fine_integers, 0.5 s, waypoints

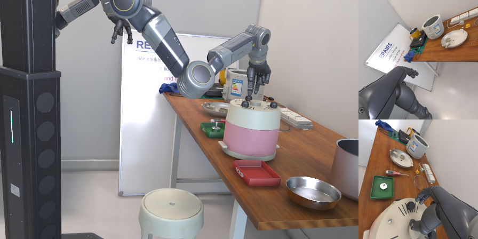R 508 -461 232, 0 0 -100, 99 14 0, 48, tips 15 15 124, 24 78 125, 6 79 125, -10 40 66, -21 39 59. L 514 217 348, 0 0 -100, -100 0 0, 96, tips 15 12 123, 23 -106 124, 6 -106 125, -10 -40 66, -21 -39 60. Base. Camera -701 -907 460, 81 51 -28, 55 -83 9
50765,-46117,23249,-20621,-23684,39,4820,1461,1531,12392,2398,7842,12510,636,7861,12494,-980,4013,6573,-2140,3929,5930,51365,21716,34793,22196,-22206,-45,9600,1511,1230,12299,2324,-10554,12429,594,-10619,12530,-1002,-4029,6639,-2104,-3862,5987,0,0,0

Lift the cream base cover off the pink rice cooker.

47688,-49278,23004,-24021,-20187,-5,4834,1463,1505,12392,2400,7821,12508,632,7870,12493,-990,4021,6496,-2170,3936,5909,51348,21696,34826,22199,-22214,-28,9600,1506,1199,12309,2310,-10567,12423,600,-10620,12530,-1009,-4051,6628,-2073,-3854,5993,0,5,1
